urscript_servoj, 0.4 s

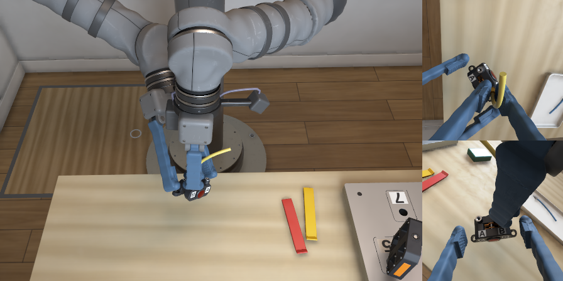R joints 92 15 -123 97 31 -57 85, 663 41 96, 77 33 -54, 61 -61 50, 81. L joints 65 7 -49 64 87 -121 -6, 686 50 126, 19 -6 -98, 98 5 19, 6. Camera 1055 113 698, -62 -5 -78, -6 100 -2
servoj([1.6048, 0.2698, -2.1460, 1.6982, 0.5326, -0.9994, 1.4844]) # right
rq_move(88) # right
servoj([1.1428, 0.1204, -0.8624, 1.1239, 1.5173, -2.1174, -0.0965]) # left
rq_move(244) # left

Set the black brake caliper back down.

servoj([1.6041, 0.2703, -2.1444, 1.7013, 0.5362, -1.0063, 1.4855]) # right
rq_move(171) # right
servoj([1.1430, 0.1207, -0.8621, 1.1246, 1.5185, -2.1184, -0.0956]) # left
rq_move(254) # left
